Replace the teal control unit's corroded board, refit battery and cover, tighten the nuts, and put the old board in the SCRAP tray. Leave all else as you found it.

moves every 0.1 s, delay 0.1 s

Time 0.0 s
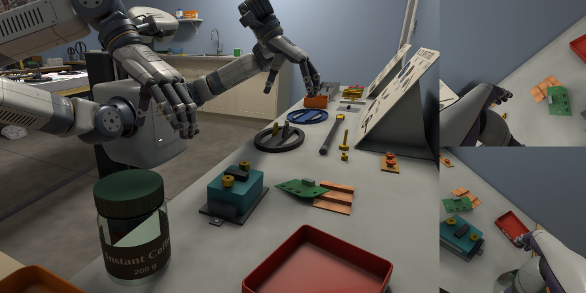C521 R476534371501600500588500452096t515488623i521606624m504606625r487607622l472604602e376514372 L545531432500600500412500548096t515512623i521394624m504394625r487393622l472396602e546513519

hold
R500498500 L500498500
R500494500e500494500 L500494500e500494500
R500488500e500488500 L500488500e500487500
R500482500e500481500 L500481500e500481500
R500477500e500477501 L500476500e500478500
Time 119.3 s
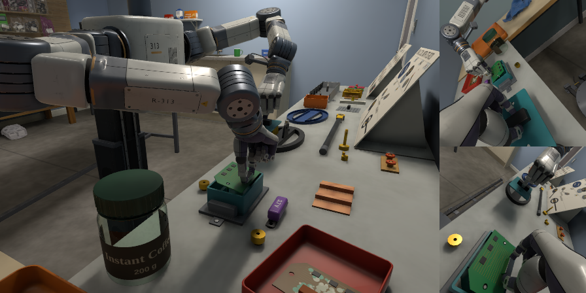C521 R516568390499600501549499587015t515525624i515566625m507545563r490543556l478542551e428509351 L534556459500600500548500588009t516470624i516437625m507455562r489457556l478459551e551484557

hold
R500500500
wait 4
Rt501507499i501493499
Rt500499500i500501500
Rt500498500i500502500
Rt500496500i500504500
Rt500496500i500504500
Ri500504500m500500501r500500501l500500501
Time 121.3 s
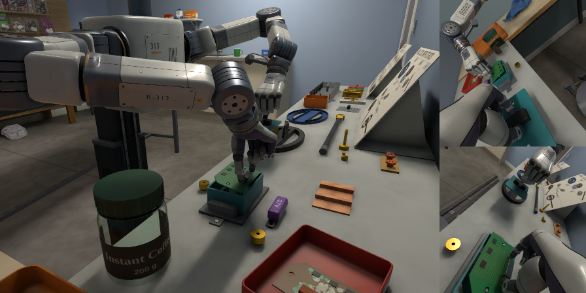C521 R515566391499600501556499583024t515520624i515573626m507544574r490541564l478540558e425508351 L534556459500600500548500588009t516470624i516437625m507455562r489457556l478459551e551484557

R497497502500507500500r500500502l501500501
hold
hold
hold
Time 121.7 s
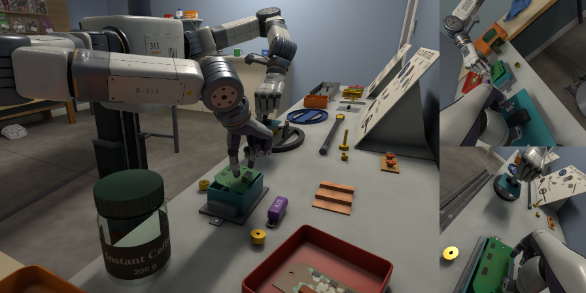C521 R513565391499600501564499577024t515520624i515573626m507544574r490541566l479540559e422507350 L534556459500600500548500588009t516470624i516437625m507455562r489457556l478459551e551484557

hold
R500499500500501500500t501505500i500494500
R498499501499504499500
R497499502499508499500t500504500i499494500
R495500503499510500500t500504500i500494500
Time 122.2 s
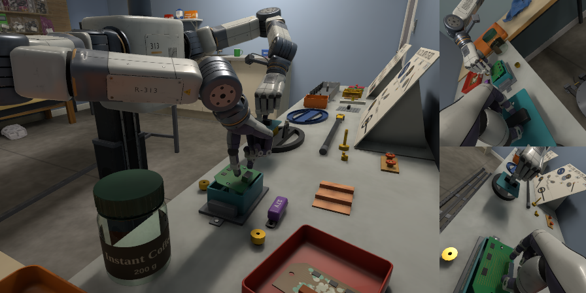C521 R513565391500600501567499574017t515524624i515568626m507544574r490541566l479540559e422507350 L534556459500600500548500588009t516470624i516437625m507455562r489457556l478459551e551484557

R496500503499511500500i500494500
R495500503499511500500t500504500i501493500
R496500503500510500500t500504500i501493500
R496500502500509500500t500504500i501493500
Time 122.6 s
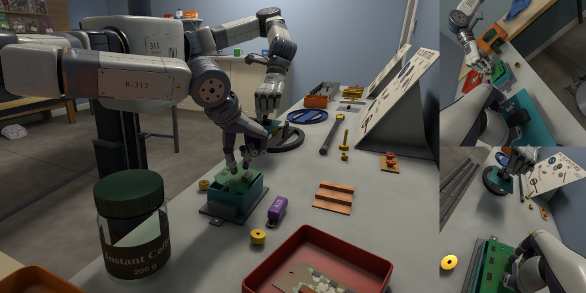C521 R512564393500600499577500564009t515528624i516561626m507544574r490541566l479540559e418506350 L534556459500600500548500588009t516470624i516437625m507455562r489457556l478459551e551484557

R497500501500507499500t500504500i501493500
R498501501500505500500t500504500i501493499
R499502501500504500500t500504500
R499503501t500504500
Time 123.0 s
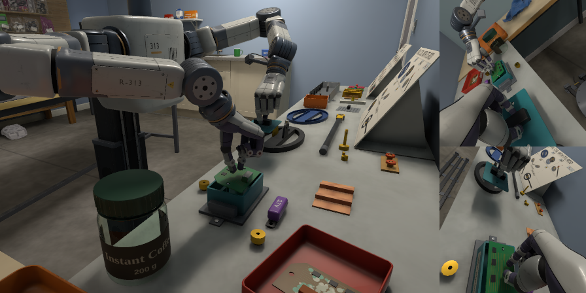C521 R511565393500600500583500556000t515533624i517552626m507544574r490541566l479540559e415506350 L534556459500600500548500588009t516470624i516437625m507455562r489457556l478459551e551484557

R499504500t500505500
R500506500t500505500
R500507500t500505500
R500507500t500505500e502499499
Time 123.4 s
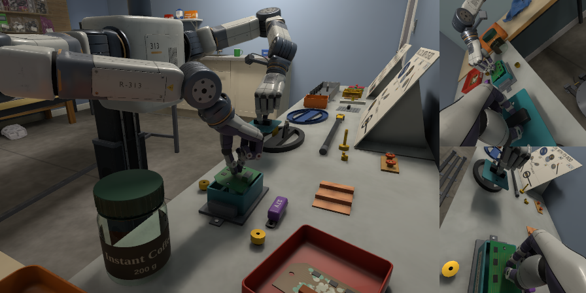C521 R510566393500600500583500555000t515538625i517551625m507544574r490541566l479540559e415506350 L534556459500600500548500588009t516470624i516437625m507455562r489457556l478459551e551484557

R500507500t500502500e501498500
R500509500t501507498i501493498m500500499r500500499
R500511500t501515494i502485494m500500497r500500497l500500498
R500513500t503522491i504478490
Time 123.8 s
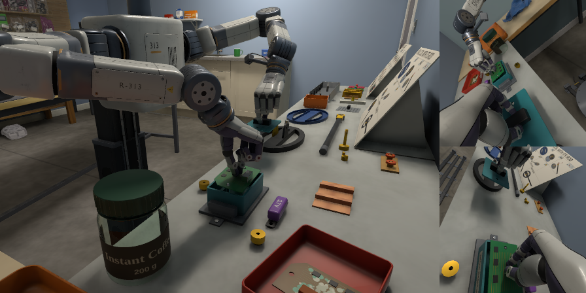C521 R510567393501600499583500555000t515540625i517551625m507544573r490541566l479540559e416506350 L533556460500600500548500588009t516470624i516437625m507455562r489457556l478459551e551483557

R500514499i504479490m500500497r500500497l501500497
R499516499t503522491m500500497r500500497
R499518499m500500497r500500497l501500498
R499520499m500500497r500500497l500500498
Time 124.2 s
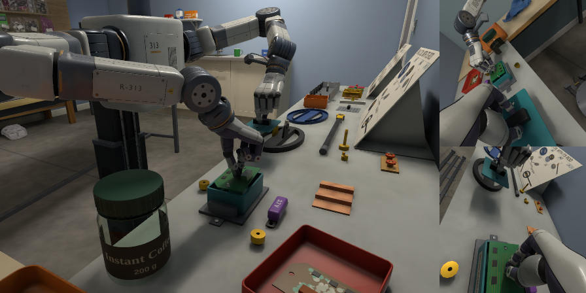C521 R511568394502600499583499555000t514540625i517548625m507544569r490540562l479540556e416506350 L533556460500600500548500588009t516470624i516437625m507455562r489457556l478459551e551484557

R499520499m500500497r500500497l500500498
R500513499m500500497l500500498
R500515499m500500497r500501497l500501498
R500517499
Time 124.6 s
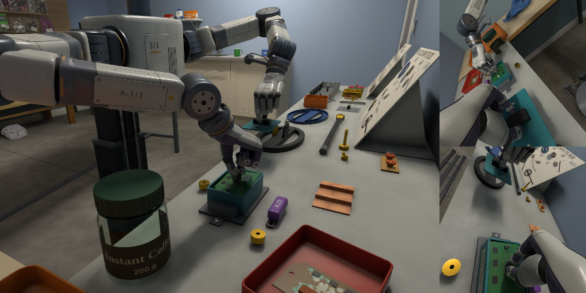C521 R510571394501600499583499555000t514540624i517549625m507544565r490540559l479540553e416507350 L533556460500600500548500588009t516470624i516437625m507455562r489457556l478459551e551484557

R500519499m500501498l500501499
R500519499r499501499l500501499
R500520498
R499521498r500501499
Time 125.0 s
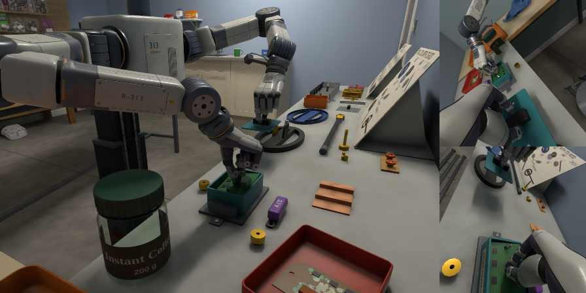C521 R511573394501600499583499555000t514539625i517548624m507545563r490542557l478541551e417508350 L533556460500600500548500588009t516470624i516437625m507455562r489457556l478459551e551484557

R499521498r500502499 Lt502490498
R499521498
R500521498
R500521498
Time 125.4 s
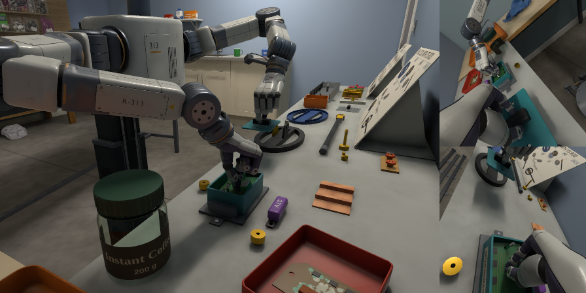C521 R511575394502600499583499555000t514540625i517548624m507545563r490543556l478542551e417509350 L533556460500600500548500588009t516471624i516437625m507455562r489457556l478459551e551484557

R500521498
R499521498
R499523498
R499523498
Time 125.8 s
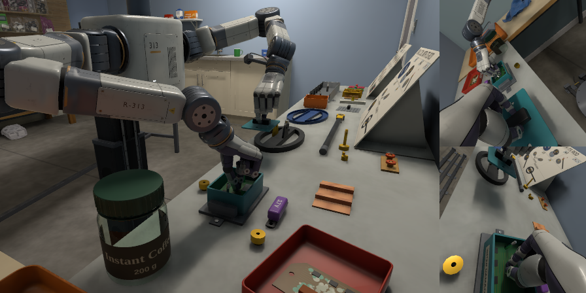C521 R511577394501600499584499555000t514540624i517548625m507545563r490543556l478542551e417509350 L533556460500600500548500588009t517471624i516437625m507455562r489457556l478459551e551484557

hold
hold
hold
R500508499500500500500
R500496500t503515494i502486494m500500501r500499501l500500501
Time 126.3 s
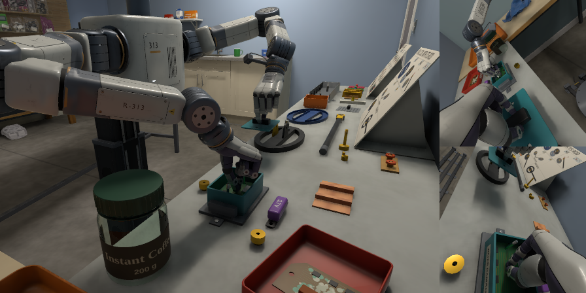C521 R510577394501600499584500555000t513541624i517549625m507545563r490543556l478542551e418510350 L533556460500600500548500588009t517471624i516437625m507455562r489457556l478459551e551484557

R501488500500500499500t503500499i500502499m500499506r500498505l500500503 Lt500490497
R500481500t502487500i496519501m500499509r500499506l500499505
R498477501t501485500m499501507r500498508l501498506e496489499
R500475500500501500500t500488501i497513500m499500506r500499505l501498505
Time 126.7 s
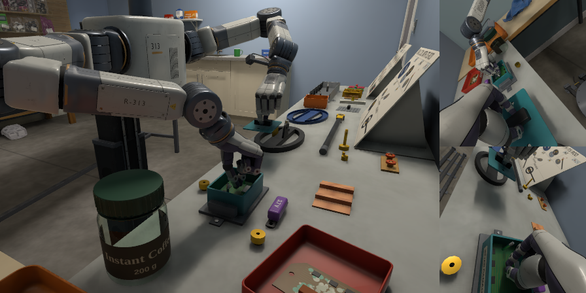C521 R511574393501600498584500555000t515538624i518554625m507544569r490542560l478541554e416509350 L534557459500600500548500588009t516471624i516437625m507455562r489457556l478459551e551484557

R506478496500506500500r500499503
R512482492501514500500m500499501
R519487486501525500500i500501500r500500501l500500501
R526492482501534500500
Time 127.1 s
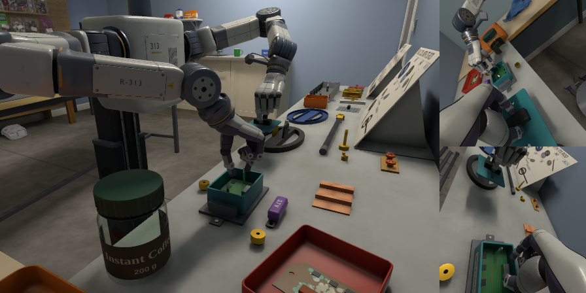C521 R512565392502600499588499548014t515526624i515567625m506544574r490540565l479539559e416505350 L534556459500600500548500588009t516471624i516437625m507455562r489457556l478459551e551484557

R531501478500543500500e524506500
R534510476501548500500
R532516478501546500500
R527518481500541500500
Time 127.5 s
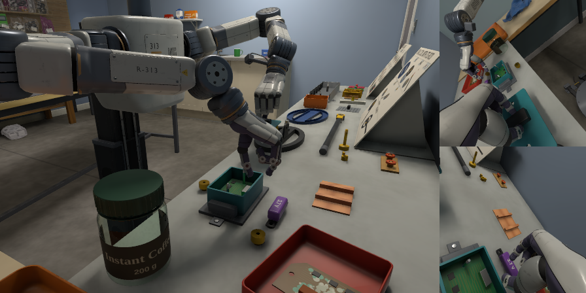C521 R523565384500600499600500497014t515526625i515567625m506544574r490540566l479539560e423506350 L534556459500600500548500588009t516471624i516437625m507455562r489457556l478459551e551484557

R517515488499530500500
R510512493499519500500
R504506497500509500500
R501503499500504500500
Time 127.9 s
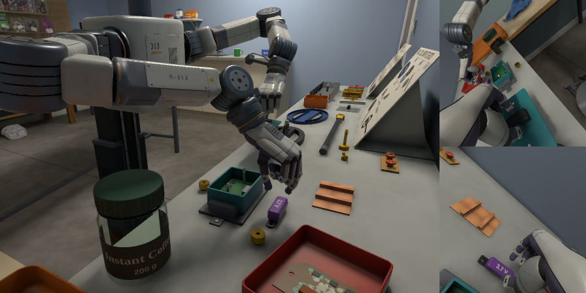C521 R531570378500600499589500455014t515526625i515567625m506544574r490540566l479539560e434510352 L534556459500600500548500588009t516471624i516437625m507455562r489457556l478459551e551484557

R500501499
hold
hold
hold
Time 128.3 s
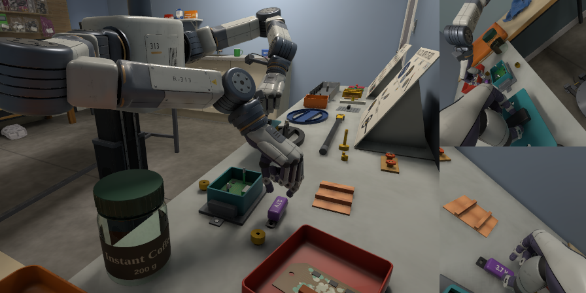C521 R531571378500600499588500452014t515526625i515567625m506544574r490540566l479539560e435510352 L534556459500600500548500588009t516471624i516437625m507455562r489457556l478459551e551484557

R500502501t500494500i500506500
R499503501i500507500
R499507501
R499509500
R499513501
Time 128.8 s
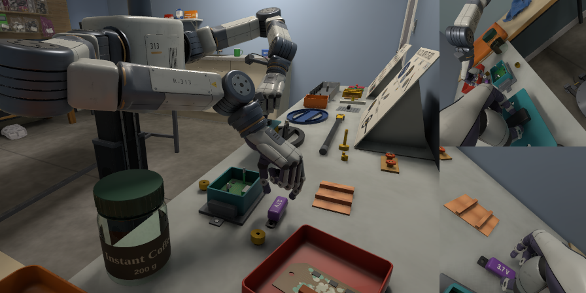C521 R531573378500600499588499452023t515520625i515574625m506544574r490540566l479539560e435511352 L534556459500600500548500588009t516471624i516437625m507455562r489457556l478459551e551484557

R499514501501500500500
R499514501
R500511500
R500508500
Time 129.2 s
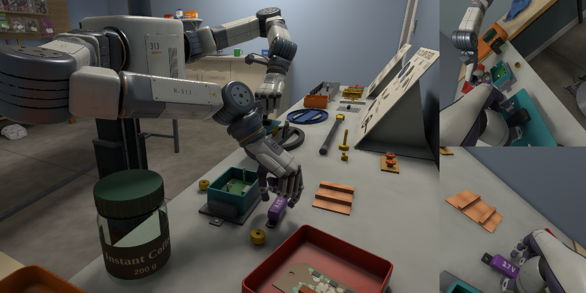C521 R531578378500600500588500452023t515520624i515574625m506543574r490540566l479539560e435513352 L534556459500600500548500588009t516471624i516437625m507455562r489457556l478459551e551484557

R500505500
hold
R500501500
hold
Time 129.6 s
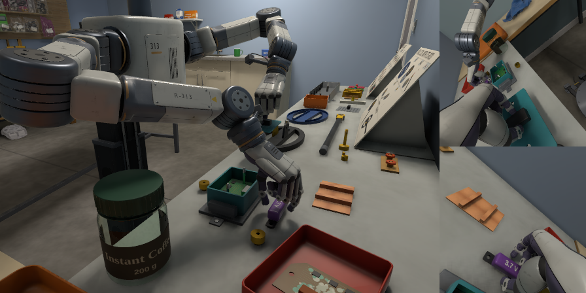C521 R531580378500600500588500452023t515520624i515574625m506543574r490540566l479539560e435515352 L534556459500600500548500588009t516471624i516437625m507455562r489457556l478459551e551484557

hold
Rt501507500i500496500
hold
Rt500506500i500496500m500500501
Rt500505500i500496500
Rt500504500i500496500
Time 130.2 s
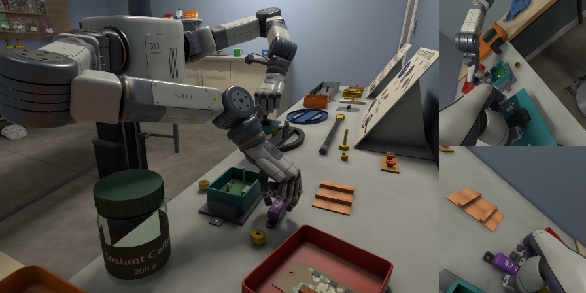C521 R531580378500600500588500452014t515527625i515570625m506543574r490540566l479539560e436515352 L534556459500600500548500588009t516471624i516437625m507455562r489457556l478459551e551484557

Rt500504500i500496500
Rt500504500i500495500
Rt500502499i500497499
Rt500506498i500494498m500500498r500500498l500500498
Rt500511496i501490497m500500497r500500497l501500497 Lt499490498
R500499500t501511497m500500497r500500497e502494500
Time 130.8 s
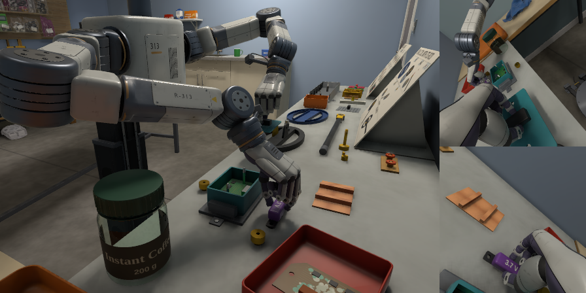C521 R531580378500600500588500452010t515530624i515567625m506543574r490540566l478539559e436515352 L534556459500600500548500588009t516471624i516437625m507455562r489457556l478459551e551484557

R500496500t501511497i502490498m500500497r500500497l501501497e502493500
R499489501m500500497r500500497e498494499
R497481502i501489497m500500497r500500497l500500498e496495499 Lt501489497
R494471504m500500497r500500497l500500498e494489498
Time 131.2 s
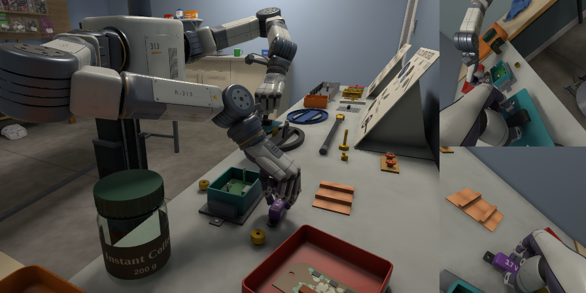C521 R531578379500600500588500452009t515531624i516567625m506544570r490540562l479540555e436513352 L534556459500600500548500588009t514471624i516438625m507455562r489457556l478459551e551484557

R488462508e490485497
R478460514m500500497r500501497l500501498e485483496
R468463521
R461476525m500500497l500501498
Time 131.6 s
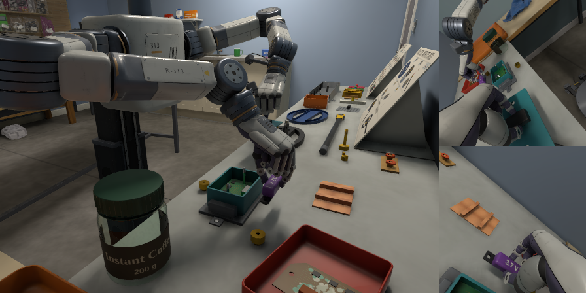C521 R526565382501600500588500452009t515531624i515566625m506544567r490541558l479540553e432508351 L534556459500600500548500588009t514471624i516437625m507455562r489457556l478459551e551483557

R461489525500499501500m500501498r500501499
R468501520 Lt502489497
R480507513
R490509507m500501499r499501499l500501500
